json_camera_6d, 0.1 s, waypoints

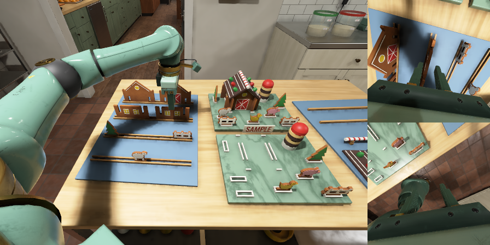R 374 150 256, 0 73 69, 95 22 -23, 55. L -43 -70 617, 0 73 68, -6 68 -73, 30. Base. Head 34 43. Camera 464, 0 -73 -68
{"right": {"position": [0.374, 0.150, 0.256], "rotation": [0.325, -0.651, 0.687, 0.946, 0.225, -0.234], "gripper": 0.055}, "left": {"position": [-0.043, -0.070, 0.617], "rotation": [0.998, 0.039, -0.040, -0.056, 0.681, -0.731], "gripper": 0.030}, "base": [0.000, 0.000, 0.000], "head": [0.599, 0.750]}

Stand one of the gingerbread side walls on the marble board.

{"right": {"position": [0.374, 0.150, 0.256], "rotation": [0.324, -0.650, 0.688, 0.946, 0.223, -0.235], "gripper": 0.055}, "left": {"position": [-0.042, -0.052, 0.637], "rotation": [0.998, 0.052, -0.043, -0.067, 0.687, -0.724], "gripper": 0.030}, "base": [0.000, 0.000, 0.000], "head": [0.584, 0.753]}
